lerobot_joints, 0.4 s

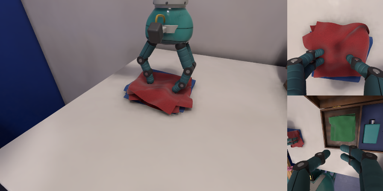R joints 115 79 -101 87 128 -78 115, 492 -292 228, 1 30 -95, -1 -95 -30, 22, tips 0 -20 146, 12 19 146, -12 20 147. L joints 90 49 -85 97 91 -76 -25, 463 120 33, -1 -1 -100, 2 100 -1, 49, tips 0 34 146, 12 -33 147, -12 -33 147. Torso joints 481. Base. Head 26 35. Camera 187 38 192, 73 36 -58, 44 -90 0
{"right_j1.pos": 114.8, "right_j2.pos": 79.1, "right_j3.pos": -101.5, "right_j4.pos": 86.9, "right_j5.pos": 128.4, "right_j6.pos": -78.0, "right_j7.pos": 115.2, "right_grip.pos": 17, "right_thumb_x.pos": 0.0, "right_thumb_y.pos": -19.7, "right_thumb_z.pos": 145.5, "right_index_x.pos": 11.5, "right_index_y.pos": 19.1, "right_index_z.pos": 146.2, "right_middle_x.pos": -11.5, "right_middle_y.pos": 19.7, "right_middle_z.pos": 147.0, "left_j1.pos": 90.3, "left_j2.pos": 49.3, "left_j3.pos": -84.6, "left_j4.pos": 97.0, "left_j5.pos": 91.2, "left_j6.pos": -76.0, "left_j7.pos": -24.9, "left_grip.pos": 39, "left_thumb_x.pos": 0.0, "left_thumb_y.pos": 33.7, "left_thumb_z.pos": 145.6, "left_index_x.pos": 11.5, "left_index_y.pos": -32.7, "left_index_z.pos": 146.7, "left_middle_x.pos": -11.5, "left_middle_y.pos": -32.8, "left_middle_z.pos": 146.6, "t1.pos": 481.1, "forward.pos": 0.0, "left.pos": 0.0, "turn_left.pos": 0.0, "pan.pos": 25.8, "tilt.pos": 35.4}

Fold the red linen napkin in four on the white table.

{"right_j1.pos": 114.8, "right_j2.pos": 79.1, "right_j3.pos": -101.5, "right_j4.pos": 86.9, "right_j5.pos": 128.4, "right_j6.pos": -78.0, "right_j7.pos": 115.2, "right_grip.pos": 17, "right_thumb_x.pos": 0.0, "right_thumb_y.pos": -19.6, "right_thumb_z.pos": 145.6, "right_index_x.pos": 11.5, "right_index_y.pos": 18.7, "right_index_z.pos": 146.0, "right_middle_x.pos": -11.5, "right_middle_y.pos": 20.0, "right_middle_z.pos": 147.0, "left_j1.pos": 89.6, "left_j2.pos": 48.8, "left_j3.pos": -85.5, "left_j4.pos": 96.4, "left_j5.pos": 90.4, "left_j6.pos": -74.8, "left_j7.pos": -25.0, "left_grip.pos": 39, "left_thumb_x.pos": 0.0, "left_thumb_y.pos": 33.9, "left_thumb_z.pos": 145.7, "left_index_x.pos": 11.5, "left_index_y.pos": -33.0, "left_index_z.pos": 146.7, "left_middle_x.pos": -11.5, "left_middle_y.pos": -32.7, "left_middle_z.pos": 146.6, "t1.pos": 481.1, "forward.pos": -0.1, "left.pos": 0.0, "turn_left.pos": 0.0, "pan.pos": 25.8, "tilt.pos": 35.4}
